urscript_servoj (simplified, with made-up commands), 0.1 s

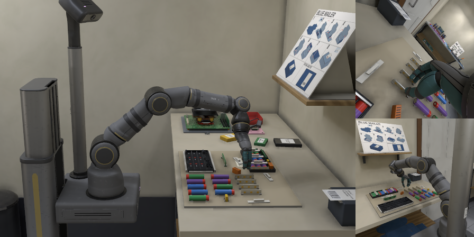R joints -5 39 8 64 -41 87 107, 566 -22 66, 0 0 -100, 0 -100 0, 22, tips 13 22 105, 20 57 106, 5 57 105. Torso joints 408. Base. Camera 264 -1561 668, 3 96 -27, 100 -3 1
servoj([-0.0874, 0.6835, 0.1335, 1.1190, -0.7155, 1.5135, 1.8718])
rq_move(184)
set_thumb([0.013, 0.022, 0.105])
set_index([0.020, 0.057, 0.106])
set_middle([0.005, 0.057, 0.105])
set_torso([0.408])
set_base([0.000, 0.000, 0.0000])

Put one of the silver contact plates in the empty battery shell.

servoj([-0.0856, 0.6780, 0.1382, 1.1006, -0.7166, 1.5331, 1.8579])
rq_move(183)
set_thumb([0.012, 0.021, 0.105])
set_torso([0.384])
set_base([0.000, 0.000, -0.0004])
